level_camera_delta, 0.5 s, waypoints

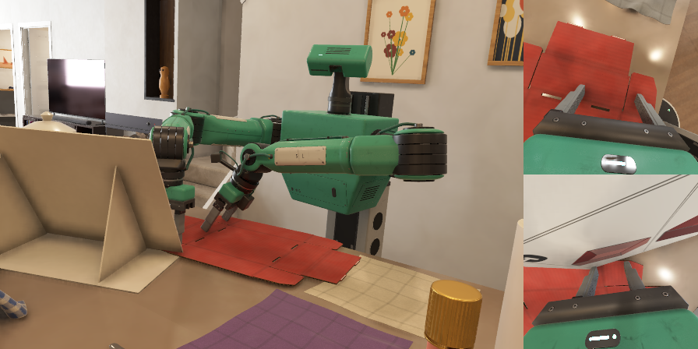R -190 337 902, -1 100 -5, -92 1 39, 49. L -96 347 1076, -48 85 21, 41 1 91, 95. Base. Camera 1286, 1 20 98, 100 -6 0

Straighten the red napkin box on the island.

R495513489498504503501 L500526506499502497505 B500500500
